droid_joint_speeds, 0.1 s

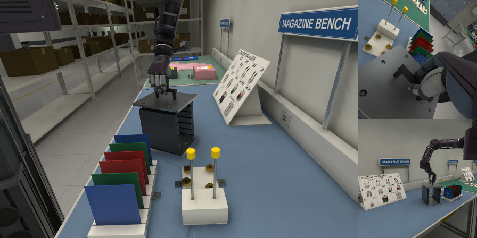R joints 94 0 -135 86 -60 77 28, 383 -33 211, 3 -1 -100, -73 -69 -2, 4, tips 13 29 104, 17 47 106, 4 45 105, -11 44 102, -23 42 92. Torso joints 878. Base. Camera 118 -642 415, 41 81 -43, 88 -48 -6

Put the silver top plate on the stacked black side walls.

[-0.11, -0.03, -0.04, -0.11, -0.05, -0.03, -0.03, 1.00, 0.000, 0.000, 0.000, 0.000, 0.000, 0.000, 0.000, 0.000, 0.000, 0.000, 0.000, 0.000, 0.000, 0.000, 0.000, 0.000, 0.000, 0.000, 0.00]
